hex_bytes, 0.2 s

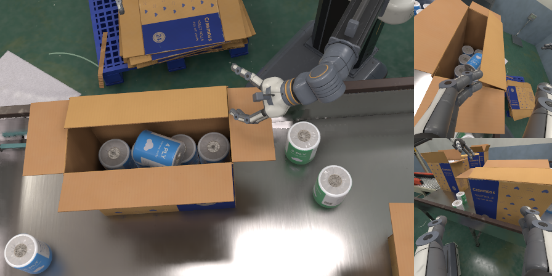R -262 1113 932, 42 40 -81, -89 3 -45, 126, tips 0 -75 146, 12 74 147, -12 74 147. L -2 1075 548, -77 63 11, -12 -30 95, 90, tips 0 99 131, 12 -8 147, -12 -8 147. Camera 1580, -7 91 40, 100 7 0

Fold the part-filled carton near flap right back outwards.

8008008008008008000008008008008008008008008008008E676C8C485D73270447D800800800800800800800800800
